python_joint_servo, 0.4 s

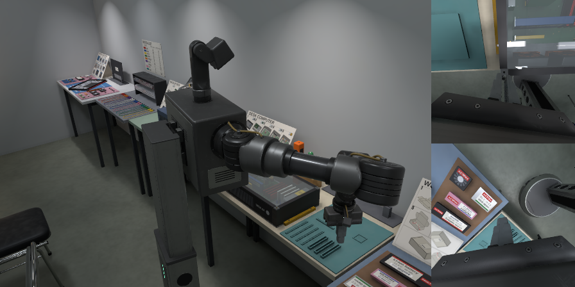R joints 94 61 -113 130 -73 -11 87, 369 -371 231, 0 0 -100, -94 33 0, 0. L joints 74 71 -114 130 -61 -28 139, 286 412 144, 0 0 -100, -6 -100 0, 8. Torso joints 881. Base. Camera -323 -1131 1054, 31 85 -42, 93 -37 -7
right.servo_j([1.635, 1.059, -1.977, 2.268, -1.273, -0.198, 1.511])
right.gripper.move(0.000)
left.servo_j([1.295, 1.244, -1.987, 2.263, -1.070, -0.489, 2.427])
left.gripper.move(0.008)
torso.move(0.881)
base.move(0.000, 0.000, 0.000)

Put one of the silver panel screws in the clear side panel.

right.servo_j([1.635, 1.058, -1.977, 2.266, -1.273, -0.197, 1.511])
left.servo_j([1.271, 1.230, -1.989, 2.242, -1.046, -0.499, 2.415])
left.gripper.move(0.000)
